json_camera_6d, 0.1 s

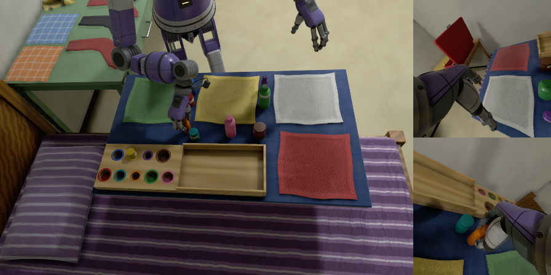R -85 -52 1144, 14 50 85, -50 78 -38, 22, tips 14 25 124, 24 63 126, 6 61 125, -10 40 59. L 348 -347 1029, 13 51 85, -57 -67 48, 96, tips 15 12 123, 21 -106 124, 4 -106 125, -13 -107 122. Base. Camera 992, -13 -50 -85
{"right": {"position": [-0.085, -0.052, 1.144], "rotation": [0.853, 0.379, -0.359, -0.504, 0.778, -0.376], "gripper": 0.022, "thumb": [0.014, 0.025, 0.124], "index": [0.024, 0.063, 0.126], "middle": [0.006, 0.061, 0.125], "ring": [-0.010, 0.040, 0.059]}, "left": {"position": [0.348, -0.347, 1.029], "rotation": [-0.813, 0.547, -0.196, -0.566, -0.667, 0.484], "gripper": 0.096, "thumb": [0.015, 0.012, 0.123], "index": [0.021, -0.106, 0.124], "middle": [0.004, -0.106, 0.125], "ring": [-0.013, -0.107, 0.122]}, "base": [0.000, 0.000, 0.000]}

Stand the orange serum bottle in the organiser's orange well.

{"right": {"position": [-0.086, -0.053, 1.144], "rotation": [0.853, 0.379, -0.359, -0.504, 0.778, -0.376], "gripper": 0.007, "thumb": [0.017, 0.039, 0.121], "index": [0.022, 0.054, 0.123], "middle": [0.005, 0.055, 0.123], "ring": [-0.010, 0.041, 0.058]}, "left": {"position": [0.348, -0.347, 1.029], "rotation": [-0.813, 0.548, -0.196, -0.566, -0.667, 0.484], "gripper": 0.096, "thumb": [0.015, 0.012, 0.123], "index": [0.021, -0.106, 0.124], "middle": [0.004, -0.106, 0.125], "ring": [-0.013, -0.107, 0.122]}, "base": [0.000, 0.000, 0.000]}
